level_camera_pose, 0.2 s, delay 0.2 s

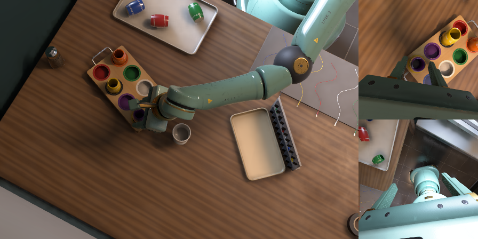R 132 1095 859, 0 100 0, -16 0 99, 110. L -57 1277 346, -49 86 9, 18 0 98, 52. Camera 1324, 4 97 25, 100 -4 0
R533774465500600500484500599110 L486819336451586509518500598052

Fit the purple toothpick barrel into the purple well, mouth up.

L486821336
